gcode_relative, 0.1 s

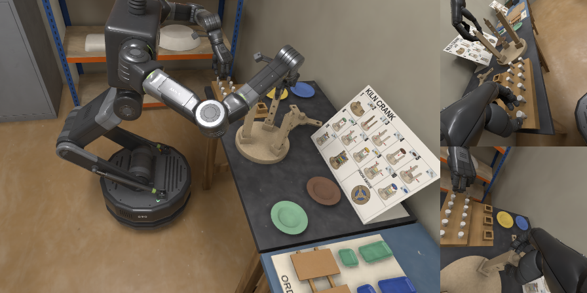R 557 -192 1006, 3 -3 -100, 41 91 -1, 21, tips 15 28 124, 24 64 125, 6 64 125, -10 43 56, -22 42 51. L 360 85 889, 0 0 -100, -57 82 0, 21, tips 15 -29 124, 24 -65 125, 6 -65 125, -10 -40 66, -22 -39 60. Base. Camera 205 -1095 1669, 12 68 -73, 99 -6 11

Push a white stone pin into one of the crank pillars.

T1 G91 G1 X0.0 Y0.0 Z0.0 A0.0 B0.0 C0.0 S6.4
T2 G91 G1 X-0.1 Y0.4 Z-4.3 A0.0 B0.0 C0.0 S20.4
